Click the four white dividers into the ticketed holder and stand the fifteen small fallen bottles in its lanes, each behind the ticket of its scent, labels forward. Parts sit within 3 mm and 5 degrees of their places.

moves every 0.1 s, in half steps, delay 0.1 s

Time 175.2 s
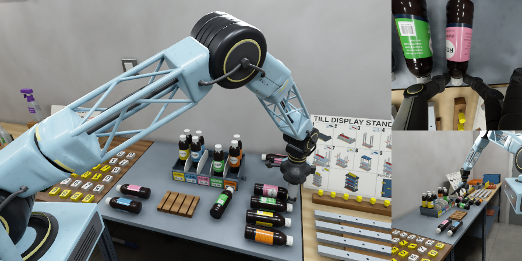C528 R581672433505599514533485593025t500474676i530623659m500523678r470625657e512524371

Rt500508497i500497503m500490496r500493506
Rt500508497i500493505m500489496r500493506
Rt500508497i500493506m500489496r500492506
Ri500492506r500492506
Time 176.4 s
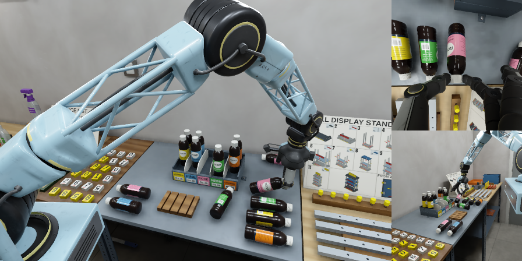C528 R574655436493598516531487594022t500476675i530606671m500521677r470601674e509515365

R425448528500496519500i500499501r500498501
R427462527498498511500
R431474526496498501500i500502499r500498501
R440478523495498491500i500502499
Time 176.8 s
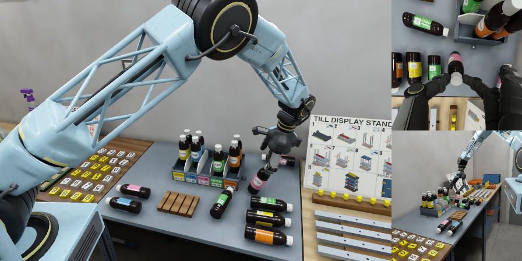C528 R558643442481597516529490595022t500476675i530605672m500521677r470598675e505508365

R453482516492498482500
R468482511489500474500e439446538
R479484507492500475500
R490486501494500483500
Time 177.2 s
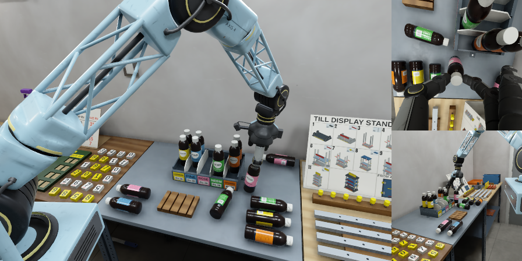C528 R548640446493599510528492596022t500476675i530606671m500521677r470597676e494497372

R497492499497500491500
R500496500
hold
hold
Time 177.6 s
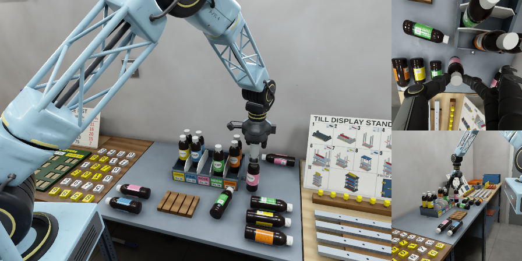C528 R547638446502600508527492596022t500476675i530606671m500521677r470597676e488492375

R498486501t500509497i500502498m500487495
R499468503500498500500t500513495m500480492
R497442503500496500500t500514495m500479492
R494420506500494500500
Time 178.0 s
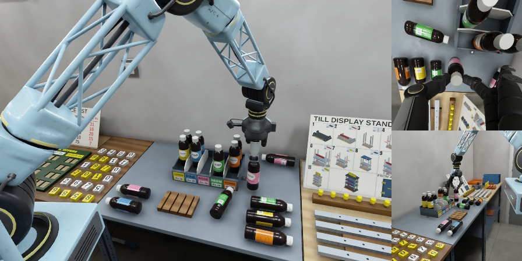C528 R547635446502600508527492596021t500476675i530604673m500520677r470597676e487491375

R488398515499490498500i500505497
R482386521497486499500r500499500
R472386531498484501500
R464394542498482501500
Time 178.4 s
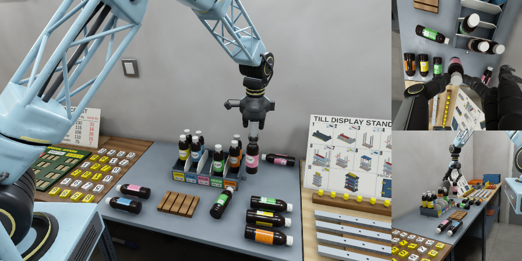C528 R545615449503600507519492598021t500476675i530605672m500520677r470597676e479482371

R454410558497480499500r500498500
R442430571497480499500
R432458580497480499500
R430482585499482498500e486506534
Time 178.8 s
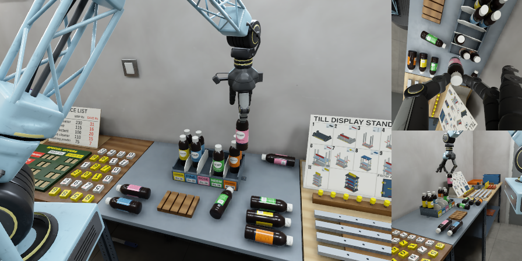C528 R535595460502600506505494600021t500476675i530608671m500520677r470594676e470476372

R429512588499482498500e494516544
R430536585500484500500
R434558578500486500500
R442572566500490500500
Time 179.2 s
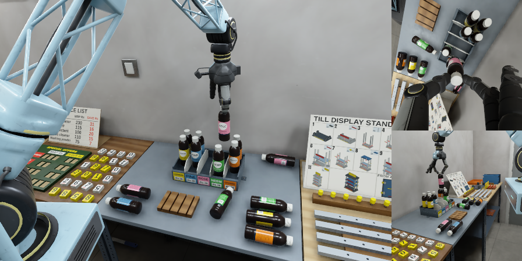C528 R519597479503600506492495600021t500476675i530608671m500520677r470594676e468479382

R456576551
R470570536502498499500
R482552521
R489532510
